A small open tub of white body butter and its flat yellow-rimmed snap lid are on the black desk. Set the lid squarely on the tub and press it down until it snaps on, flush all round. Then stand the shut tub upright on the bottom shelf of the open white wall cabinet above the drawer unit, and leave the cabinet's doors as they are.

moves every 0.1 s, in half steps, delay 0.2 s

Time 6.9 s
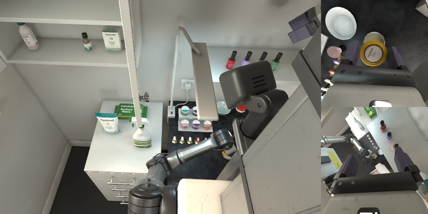C552 R614595407439576520544512589094e666608336 L597744371547587517535500406070e502731339

L515512506506500485500
L512510505
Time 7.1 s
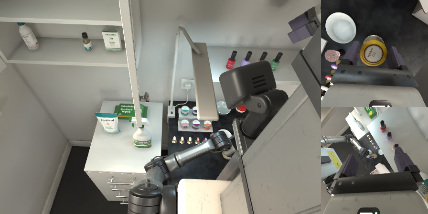C552 R614596407439576520544512589094e666608336 L598746372555581520535500406070e500733336

L511506504
L511504504498500501500
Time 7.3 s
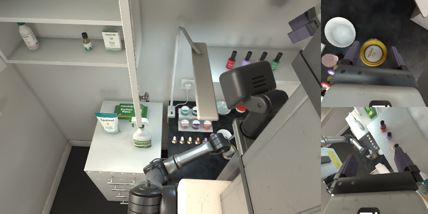C552 R614596407439576520544512589094e666608336 L600747372560577522535500406070e499735334

L507508502496498511500
L503512500492500522500
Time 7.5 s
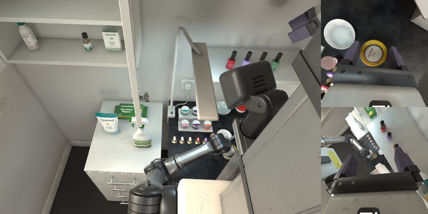C552 R614596407439576520544512589094e666608336 L601748373560577522535500406070e500735334

L501514502490500526500
L501512502491500523500
